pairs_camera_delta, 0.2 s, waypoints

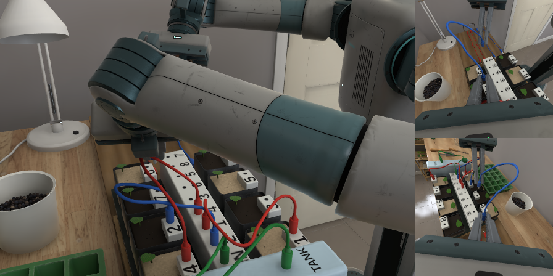R -88 -57 804, -20 94 -30, -97 -15 17, 11. L -89 22 662, -4 31 95, 100 -6 6, 11. Base. Camera 520, -1 -89 -46

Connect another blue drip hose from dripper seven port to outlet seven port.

R: position x=+10 y=+57 z=+5 rotation rx=-13.5 ry=+1.8 rz=+1.0 grip=-11 | L: position x=+2 y=+41 z=+18 rotation rx=+0.1 ry=+0.1 rz=+0.2 grip=-11 | base forward=+0 left=+1 turn_left=+0.0
